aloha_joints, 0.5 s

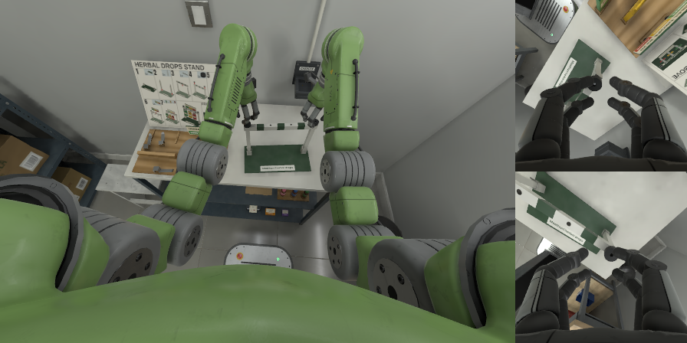R joints -3 18 61 39 105 164 157, 594 -168 259, 0 0 -100, 66 -75 0, 35, tips 19 -26 147, 18 25 147, -18 25 147, -18 -26 147. L joints -12 21 57 40 106 164 -22, 590 87 256, 0 -1 -100, 76 64 0, 22, tips 18 19 147, 18 -19 146, -18 -19 146, -18 19 147. Torso joints 808. Base. Head 4 63. Camera 98 4 793, 44 3 -90, 7 -100 0
[-0.212, 0.364, 0.998, 0.700, 1.856, 2.856, -0.377, 0.17, 0.018, 0.019, 0.147, 0.018, -0.019, 0.146, -0.018, -0.019, 0.146, -0.018, 0.019, 0.147, -0.060, 0.317, 1.068, 0.684, 1.835, 2.870, 2.741, 0.28, 0.019, -0.026, 0.147, 0.018, 0.025, 0.147, -0.018, 0.025, 0.147, -0.018, -0.026, 0.147, 0.808, 0.000, 0.000, 0.000, 0.073, 1.108]

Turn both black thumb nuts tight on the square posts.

[-0.218, 0.360, 0.985, 0.729, 1.816, 2.895, 0.332, 0.18, 0.019, 0.019, 0.147, 0.018, -0.019, 0.146, -0.018, -0.019, 0.146, -0.018, 0.019, 0.147, -0.060, 0.317, 1.068, 0.684, 1.835, 2.870, 2.741, 0.27, 0.019, -0.026, 0.147, 0.018, 0.026, 0.147, -0.018, 0.025, 0.146, -0.018, -0.026, 0.147, 0.808, 0.000, 0.000, -0.001, 0.072, 1.107]
